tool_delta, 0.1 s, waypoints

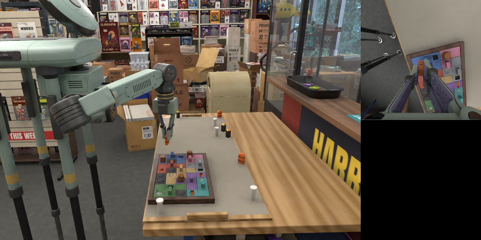R -62 423 1011, 0 100 1, 97 0 -25, 9. Base. Camera 550, -1 34 94, 100 2 0

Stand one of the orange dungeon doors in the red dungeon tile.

R395511530500499482491 B500500500
